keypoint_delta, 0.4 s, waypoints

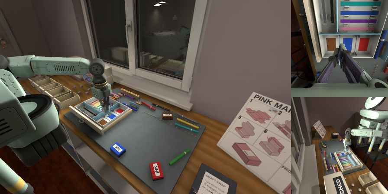R -224 458 594, 0 100 0, 61 0 79, 2. Base. Camera 563, 0 54 84, 100 0 0

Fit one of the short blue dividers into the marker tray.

R499519501505500502499500495 B500500500
